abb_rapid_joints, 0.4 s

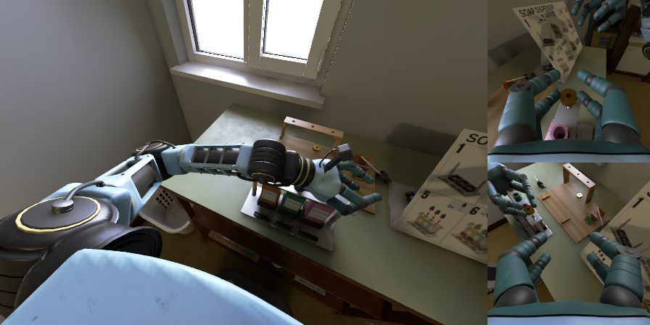R joints 7 53 37 125 -78 99 -111, 398 -305 251, 46 62 -64, 80 -59 0, 60, tips 19 -38 131, 19 38 131, -19 38 131, -19 -38 131. L joints 54 35 -65 130 -131 39 -72, 391 -117 197, 29 -91 -29, -95 -31 -1, 23, tips 19 20 131, 19 -19 131, -19 -21 131, -19 20 131. Torso joints 572. Base. Camera 122 32 507, 57 28 -77, 44 -90 0
T_ROB_R: MoveAbsJ [7.0,52.7,36.7,125.1,-78.2,99.5,-111.2], vmax, fine, tool0;
T_ROB_R: g_MoveTo 59.6;
T_ROB_R: Set_thumb [18.6,-38.1,130.8];
T_ROB_R: Set_index [18.6,37.7,131.2];
T_ROB_R: Set_middle [-18.6,37.7,131.2];
T_ROB_R: Set_ring [-18.6,-37.7,131.2];
T_ROB_L: MoveAbsJ [53.6,34.5,-64.5,129.8,-131.0,39.1,-71.7], vmax, fine, tool0;
T_ROB_L: g_MoveTo 22.8;
T_ROB_L: Set_thumb [18.6,19.5,131.2];
T_ROB_L: Set_index [18.6,-19.5,130.7];
T_ROB_L: Set_middle [-18.6,-20.6,131.0];
T_ROB_L: Set_ring [-18.6,20.3,131.1];
Set_torso [572.1];
Set_base [0.0,0.0,0.0];

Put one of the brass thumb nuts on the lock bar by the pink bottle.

T_ROB_R: MoveAbsJ [7.0,52.6,36.7,125.1,-78.1,99.5,-111.3], vmax, fine, tool0;
T_ROB_R: Set_thumb [18.6,-38.3,130.8];
T_ROB_R: Set_index [18.6,38.1,131.2];
T_ROB_R: Set_middle [-18.6,38.1,131.2];
T_ROB_R: Set_ring [-18.6,-38.1,131.2];
T_ROB_L: MoveAbsJ [52.6,34.1,-65.3,129.5,-132.1,38.1,-72.2], vmax, fine, tool0;
T_ROB_L: g_MoveTo 22.9;
T_ROB_L: Set_thumb [18.6,19.7,131.2];
T_ROB_L: Set_index [18.6,-19.8,130.6];
T_ROB_L: Set_middle [-18.6,-12.6,129.0];
T_ROB_L: Set_ring [-18.6,13.3,129.1];
Set_base [-0.1,0.1,0.0];
